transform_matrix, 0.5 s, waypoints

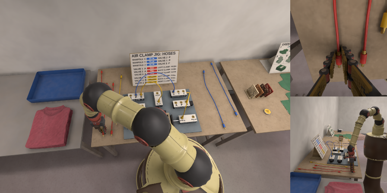R 451 395 22, -14 2 -99, -21 -98 1, 15. Base. Camera 43 177 1108, 49 -15 -86, -29 -96 0
matrix: 0.968 -0.211 -0.137 0.451 -0.211 -0.977 0.020 0.395 -0.138 0.010 -0.990 0.022; gripper: 0.015
base: 0.000 0.000 0.000

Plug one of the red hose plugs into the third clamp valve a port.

matrix: 0.963 -0.231 -0.136 0.460 -0.229 -0.973 0.033 0.390 -0.140 -0.001 -0.990 0.209; gripper: 0.000
